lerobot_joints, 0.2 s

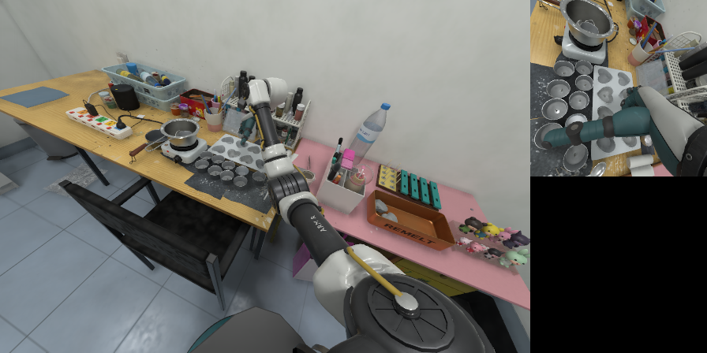R joints 68 25 70 24 -102 -7, 644 -414 125, -22 5 -98, 98 0 -22, 96, tips 95 -23 82, 20 42 63, 5 135 116, -12 103 123, -21 37 55. Torso joints 172. Base. Head -38 36. Camera 169 -58 543, 49 -49 -72, -60 -79 13
{"j1.pos": 68.2, "j2.pos": 24.6, "j3.pos": 69.7, "j4.pos": 23.6, "j5.pos": -102.5, "j6.pos": -6.7, "grip.pos": 100, "thumb_x.pos": 95.3, "thumb_y.pos": -23.2, "thumb_z.pos": 82.0, "index_x.pos": 20.4, "index_y.pos": 41.8, "index_z.pos": 63.5, "middle_x.pos": 5.5, "middle_y.pos": 135.2, "middle_z.pos": 116.3, "ring_x.pos": -12.1, "ring_y.pos": 103.4, "ring_z.pos": 122.6, "little_x.pos": -21.0, "little_y.pos": 37.2, "little_z.pos": 54.9, "t1.pos": 172.0, "forward.pos": 0.0, "left.pos": 0.0, "turn_left.pos": 0.0, "pan.pos": -37.9, "tilt.pos": 36.0}

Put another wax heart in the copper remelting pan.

{"j1.pos": 67.4, "j2.pos": 32.3, "j3.pos": 74.1, "j4.pos": 31.7, "j5.pos": -105.8, "j6.pos": -8.1, "grip.pos": 100, "thumb_x.pos": 95.2, "thumb_y.pos": -22.6, "thumb_z.pos": 82.7, "index_x.pos": 20.4, "index_y.pos": 41.3, "index_z.pos": 63.9, "middle_x.pos": 6.5, "middle_y.pos": 136.6, "middle_z.pos": 115.7, "ring_x.pos": -13.0, "ring_y.pos": 98.8, "ring_z.pos": 123.6, "little_x.pos": -20.5, "little_y.pos": 37.0, "little_z.pos": 55.2, "t1.pos": 172.0, "forward.pos": 0.0, "left.pos": 0.0, "turn_left.pos": 0.0, "pan.pos": -37.8, "tilt.pos": 36.0}
